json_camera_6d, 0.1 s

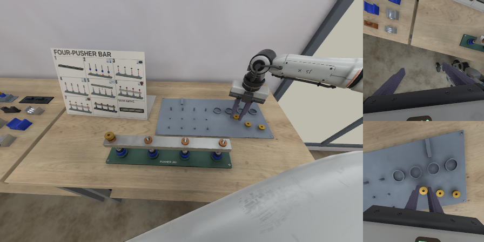R 258 -22 609, 0 64 77, 92 29 -24, 27. L -526 89 220, 0 64 77, 94 -26 22, 128. Base. Head -20 50. Camera 483, 0 -64 -77
{"right": {"position": [0.258, -0.022, 0.609], "rotation": [0.381, -0.710, 0.592, 0.924, 0.292, -0.245], "gripper": 0.027}, "left": {"position": [-0.526, 0.089, 0.220], "rotation": [-0.342, -0.719, 0.605, 0.940, -0.262, 0.221], "gripper": 0.128}, "base": [0.000, 0.000, 0.000], "head": [-0.349, 0.871]}

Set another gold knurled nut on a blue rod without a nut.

{"right": {"position": [0.209, -0.018, 0.580], "rotation": [0.381, -0.709, 0.594, 0.925, 0.291, -0.245], "gripper": 0.000}, "left": {"position": [-0.526, 0.089, 0.220], "rotation": [-0.342, -0.719, 0.605, 0.940, -0.262, 0.220], "gripper": 0.128}, "base": [0.000, 0.000, 0.000], "head": [-0.347, 0.871]}
